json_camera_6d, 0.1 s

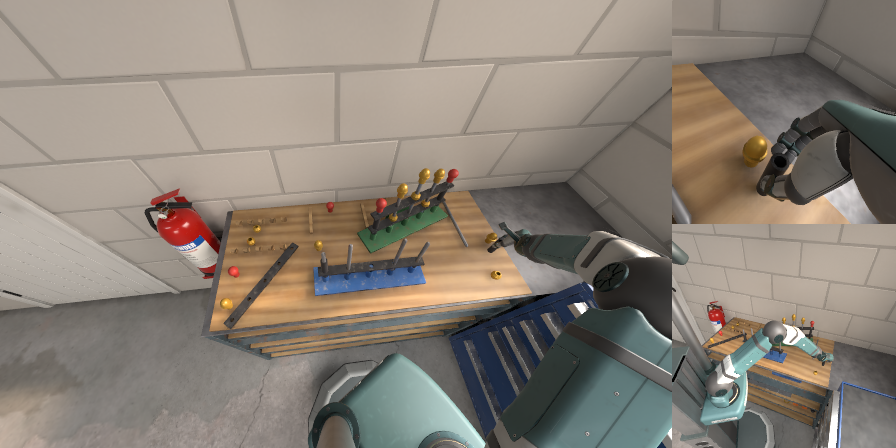R 587 69 802, -16 30 94, 89 -38 27, 24, tips 16 28 125, 24 67 125, 6 66 126. Base. Head 53 54. Camera 763, 0 -58 -81
{"arm": {"position": [0.587, 0.069, 0.802], "rotation": [-0.437, -0.877, 0.202, 0.885, -0.380, 0.268], "gripper": 0.024, "thumb": [0.016, 0.028, 0.125], "index": [0.024, 0.067, 0.125], "middle": [0.006, 0.066, 0.126]}, "base": [0.000, 0.000, 0.000], "head": [0.932, 0.949]}

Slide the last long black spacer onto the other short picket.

{"arm": {"position": [0.588, 0.069, 0.803], "rotation": [-0.437, -0.877, 0.201, 0.886, -0.380, 0.267], "gripper": 0.014, "thumb": [0.015, 0.032, 0.125], "index": [0.024, 0.062, 0.125], "middle": [0.006, 0.060, 0.126]}, "base": [0.000, 0.000, 0.000], "head": [0.931, 0.949]}
